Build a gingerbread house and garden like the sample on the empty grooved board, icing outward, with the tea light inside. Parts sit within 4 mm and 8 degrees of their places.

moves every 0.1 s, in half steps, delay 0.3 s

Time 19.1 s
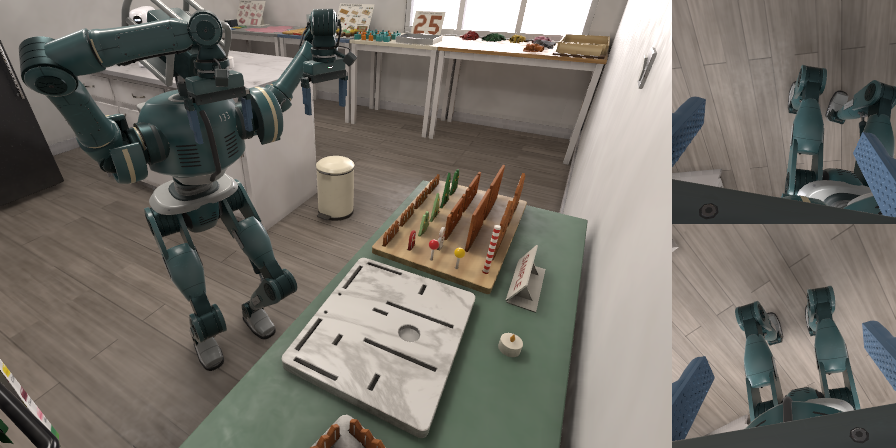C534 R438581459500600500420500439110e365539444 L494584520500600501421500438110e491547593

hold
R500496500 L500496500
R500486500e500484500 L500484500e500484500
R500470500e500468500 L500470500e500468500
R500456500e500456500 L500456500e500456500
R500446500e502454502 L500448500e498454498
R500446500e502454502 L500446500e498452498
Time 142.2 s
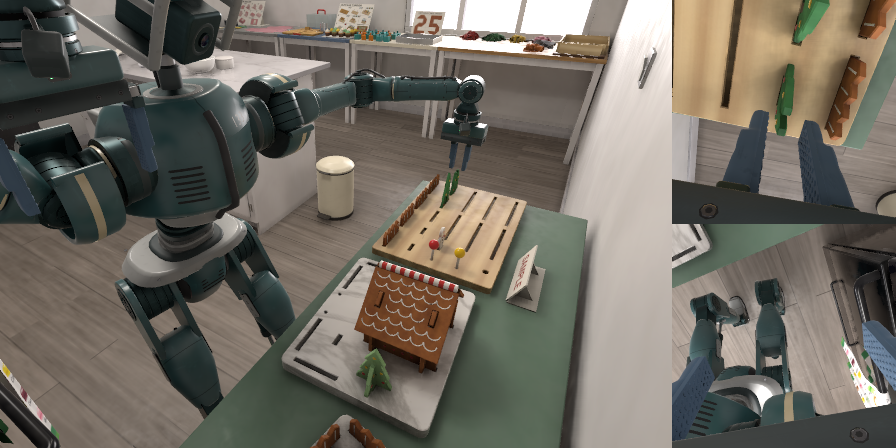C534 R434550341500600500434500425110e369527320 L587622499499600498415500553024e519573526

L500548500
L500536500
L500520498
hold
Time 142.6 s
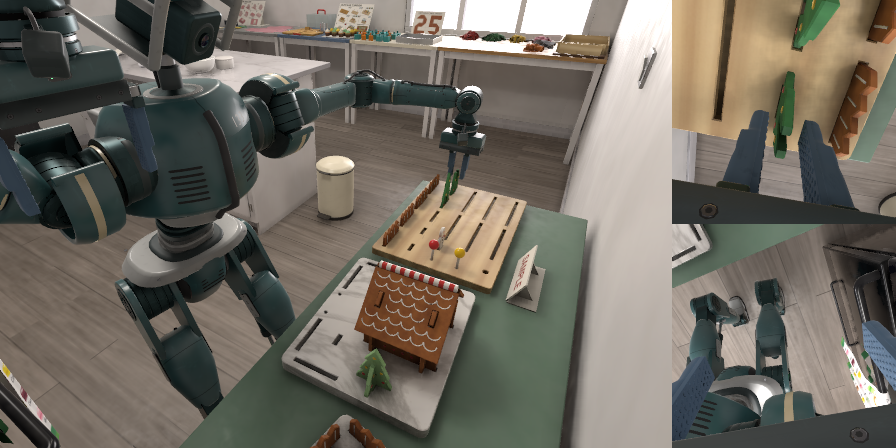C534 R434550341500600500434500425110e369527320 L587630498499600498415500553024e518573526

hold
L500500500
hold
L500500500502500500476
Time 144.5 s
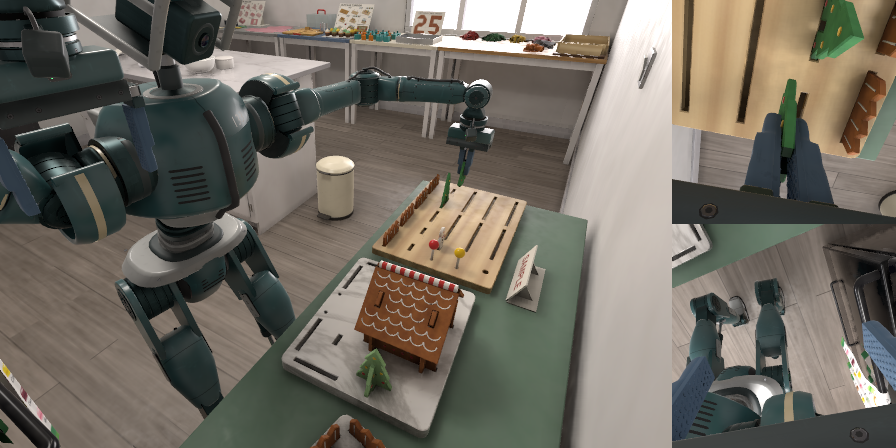C534 R434550341500600500434500425110e369527320 L590623491499600499416500554007e523571522

L458490394
L456492393e525478466
L453494395500498502500e528474460
L453492395e530474455
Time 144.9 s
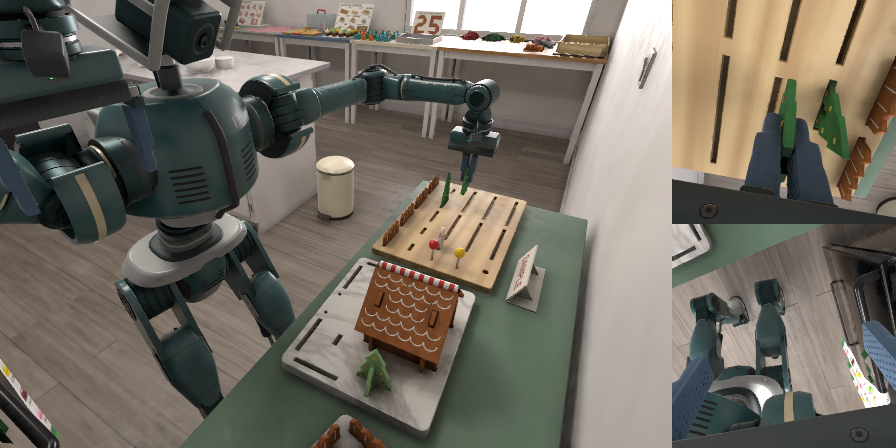C534 R434550341500600500434500425110e369527320 L584618470500600499415500552007e527568517

L455492395498498500500e531478449
L455494395498498500500
L455494397
L453496397500498500500
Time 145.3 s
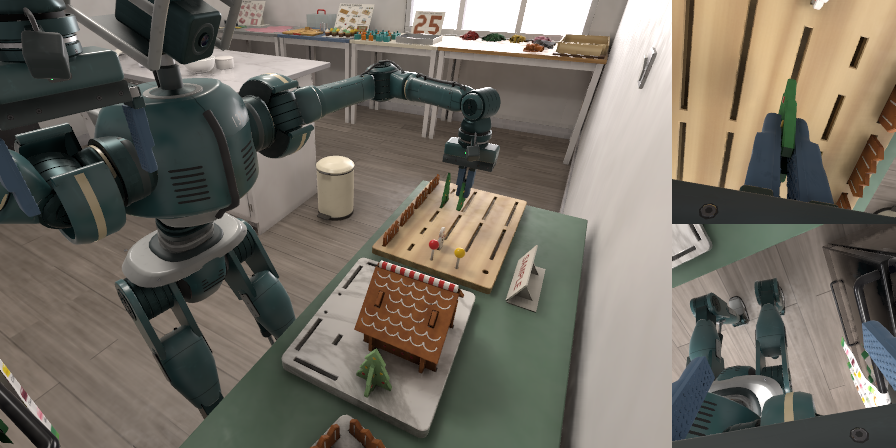C534 R434550341500600500434500425110e369527320 L575616448499600499414499551007e533564509

L451498397
L447502397498498500500e523478420
L445508399e520480415
L440518406e515486419
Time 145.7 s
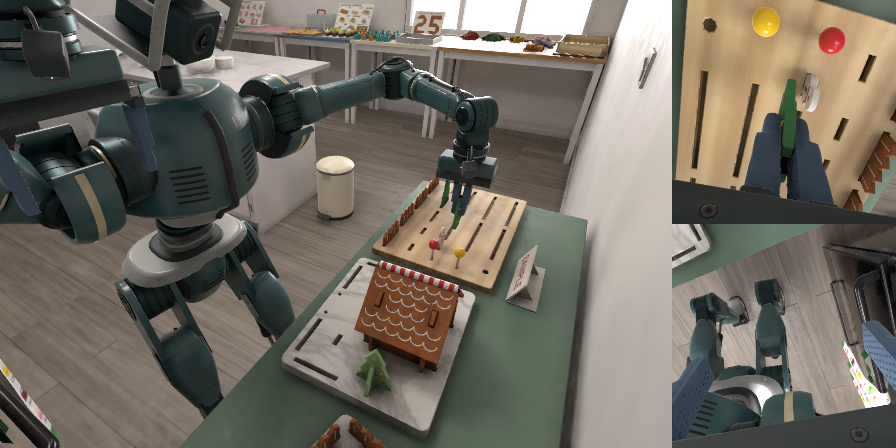C534 R434550341500600500434500425110e369527320 L566615426499600499414500550007e540559496

L438528414500498502500e511494421
L440538432
L444544453
L462544474
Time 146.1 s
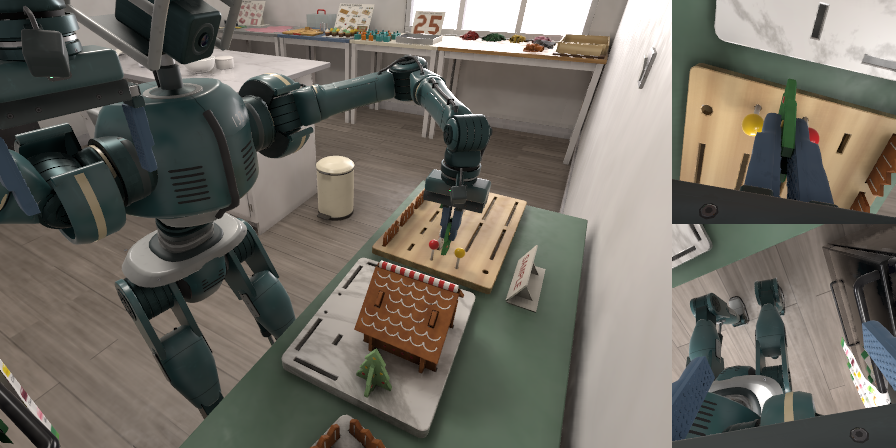C534 R434550341500600500434500425110e369527320 L554617405500600499413500549007e544555479

L481540490
L492526497
hold
hold
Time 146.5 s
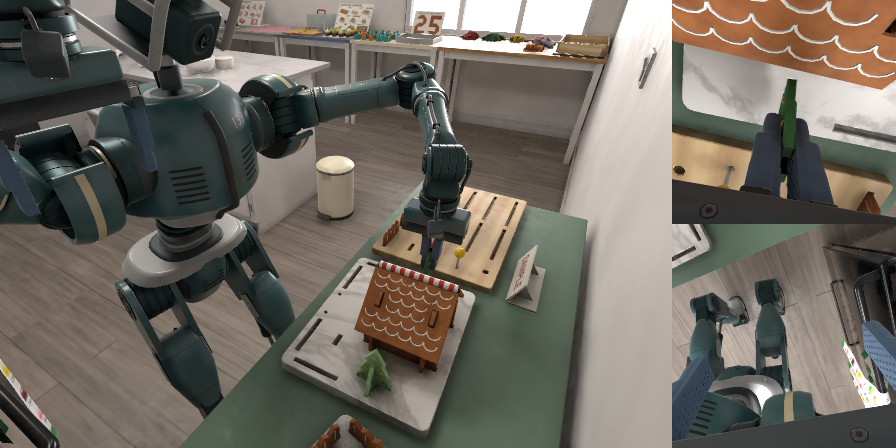C534 R434550341500600500434500425110e369527320 L544625394499600500412499548007e545557468

hold
hold
L502500502
hold
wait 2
